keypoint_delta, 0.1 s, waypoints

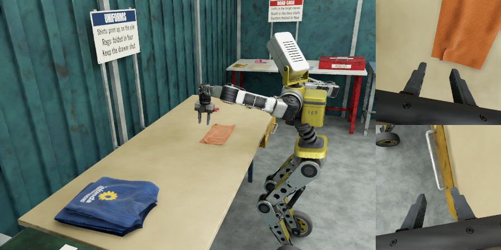R 691 728 2162, -33 94 -5, -88 -29 38, 44. L 62 669 1701, -8 100 3, 91 8 -40, 42. Base. Camera 1620, -2 37 93, 100 5 0

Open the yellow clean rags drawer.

R510530487483499508486490506 L501500500
